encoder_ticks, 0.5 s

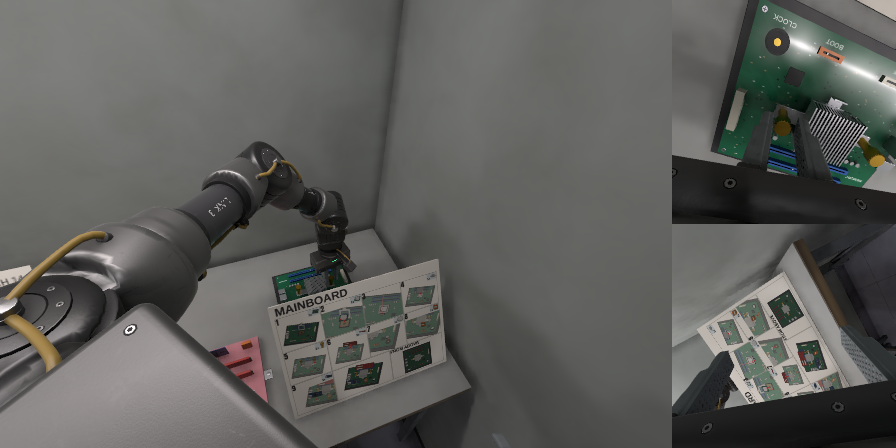R joints -23 34 -34 132 0 -34 -65, 327 -128 980, 67 53 -51, -51 -16 -84, 110. L joints 79 28 -136 61 -39 13 -164, 568 376 866, 0 0 -100, -88 47 0, 22. Torso joints 924. Base. Head 34 43. Camera 117 47 1624, 60 41 -69, 57 -82 0
1784,2436,1662,3546,2044,1659,1309,110,2942,2363,505,2745,1600,2191,182,22,924,0,0,2048,2440,2542

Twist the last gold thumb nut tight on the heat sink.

1785,2436,1662,3546,2044,1659,1310,110,2890,2392,664,2719,1496,2123,614,22,924,0,0,2048,2440,2542
